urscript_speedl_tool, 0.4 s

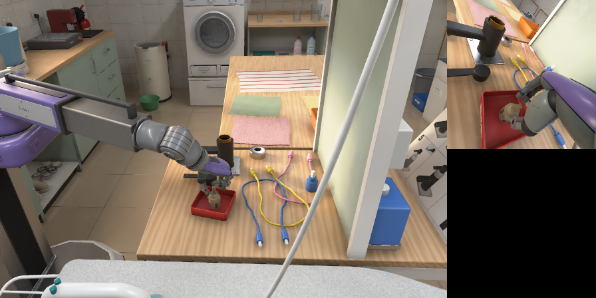R -41 599 791, -2 100 5, 84 0 54, 34, tips 15 23 122, 23 72 123, 6 72 123, -8 31 76, -17 31 67. Base. Camera 670, -1 51 86, 100 3 0

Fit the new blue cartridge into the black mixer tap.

speedl(in_tool([0.004, 0.039, -0.047, -0.01, -0.02, 0.41]), a=5)
rq_move(160)
set_thumb([0.000, 0.000, 0.000])
set_index([0.000, 0.000, 0.000])
set_middle([0.000, 0.000, 0.000])
set_ring([0.001, -0.001, 0.004])
set_little([-0.001, 0.004, 0.006])
set_base([0.000, 0.000, 0.000])
